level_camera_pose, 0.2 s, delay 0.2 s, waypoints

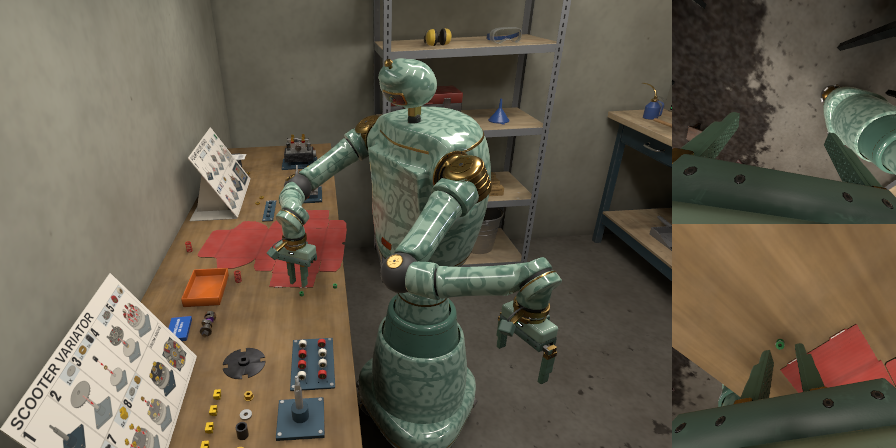R -142 781 1160, 0 100 -1, -89 1 46, 29. L 375 749 779, 0 100 0, -43 0 90, 110. Base. Camera 832, -2 46 89, 100 4 0
R464695540500600499411501546029 L594687445500600500457500590110 B500500500

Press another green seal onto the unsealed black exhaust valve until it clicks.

R466702539500600499411501546027
